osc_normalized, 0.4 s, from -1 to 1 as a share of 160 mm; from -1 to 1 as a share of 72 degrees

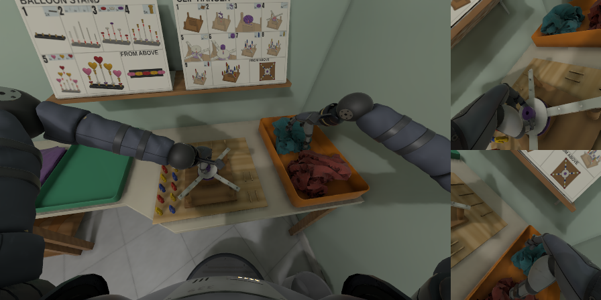R 564 -286 220, 0 1 -100, 95 32 0, 92, tips 15 -7 124, 24 101 125, 6 100 125, -10 40 66, -21 40 60. L 477 76 129, 0 0 -100, -97 26 0, 12, tips 16 -28 124, 15 -65 125, 7 -44 65, -10 -41 58, -21 -40 52. Base. Head 0 49. Camera 128 0 637, 66 0 -75, 0 -100 0

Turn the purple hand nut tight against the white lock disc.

[0.000, 0.000, 0.000, 0.000, 0.000, 0.000, -0.93, 0.000, 0.000, 0.000, 0.000, 0.000, 0.000, 0.000, 0.000, 0.000, 0.000, 0.000, 0.000, 0.000, 0.000, 0.000, -0.001, -0.001, -0.004, 0.002, -0.001, -0.435, 1.00, 0.000, 0.000, 0.000, 0.000, 0.000, 0.000, 0.001, -0.007, -0.014, -0.006, -0.005, -0.004, 0.000, 0.000, 0.000, 0.000, 0.000, 0.000, 0.000, 0.000]
